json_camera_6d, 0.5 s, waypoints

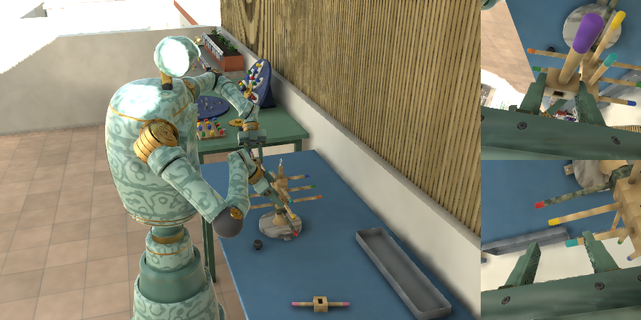R 133 139 1646, 65 64 42, -17 -41 89, 60. L 58 3 1850, 11 97 -23, 99 -9 10, 39. Base. Camera 1058, -3 -90 -44
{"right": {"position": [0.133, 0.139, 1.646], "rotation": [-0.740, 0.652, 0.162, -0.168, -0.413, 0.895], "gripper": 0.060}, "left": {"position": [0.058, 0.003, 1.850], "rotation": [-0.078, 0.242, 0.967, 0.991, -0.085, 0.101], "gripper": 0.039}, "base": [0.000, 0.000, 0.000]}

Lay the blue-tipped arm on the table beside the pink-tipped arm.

{"right": {"position": [0.113, 0.046, 1.739], "rotation": [-0.725, 0.679, 0.111, -0.244, -0.405, 0.881], "gripper": 0.060}, "left": {"position": [-0.010, 0.072, 1.964], "rotation": [-0.009, 0.238, 0.971, 0.999, -0.042, 0.019], "gripper": 0.029}, "base": [0.000, 0.000, 0.000]}
